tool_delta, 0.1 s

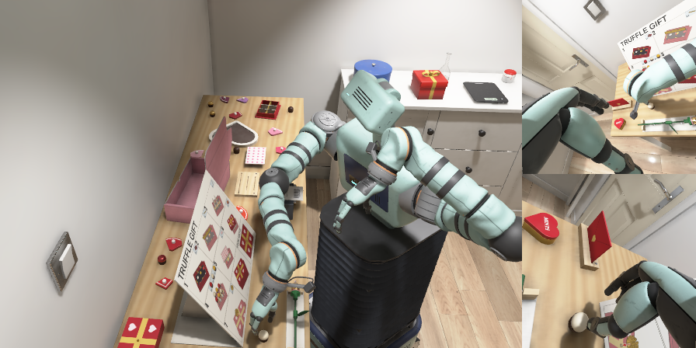R 8 997 662, 0 100 0, -71 0 -71, 24, tips 13 14 104, 13 64 106, 5 36 63. L 215 705 750, 0 100 1, 83 -1 56, 81, tips 13 10 103, 18 -89 104, 3 -90 105. Base. Camera 1874, 0 61 79, 100 0 0

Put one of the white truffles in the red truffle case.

R493493495499501500500t500500500i500500500m499500500 L510508496501499500500 B499499500
